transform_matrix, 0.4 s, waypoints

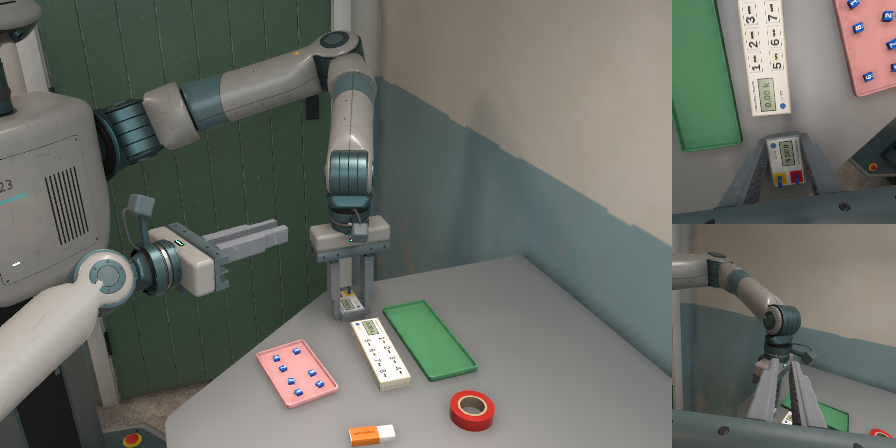R 521 115 1082, 26 96 -8, 97 -26 0, 16. L 552 277 866, 0 0 -100, -62 -78 0, 44. Camera 1037 -499 1492, -49 75 -45, 84 55 -1
right matrix: 0.025 0.966 0.259 0.521 0.081 -0.260 0.962 0.115 0.996 -0.003 -0.084 1.082; gripper: 0.016
left matrix: 0.781 -0.625 0.003 0.552 -0.625 -0.781 0.003 0.277 0.001 -0.004 -1.000 0.866; gripper: 0.044

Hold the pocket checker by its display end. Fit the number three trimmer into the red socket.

right matrix: 0.025 0.966 0.258 0.522 0.080 -0.259 0.963 0.116 0.996 -0.003 -0.084 1.082
left matrix: 0.782 -0.623 0.001 0.552 -0.623 -0.782 0.002 0.277 0.000 -0.002 -1.000 0.865; gripper: 0.060
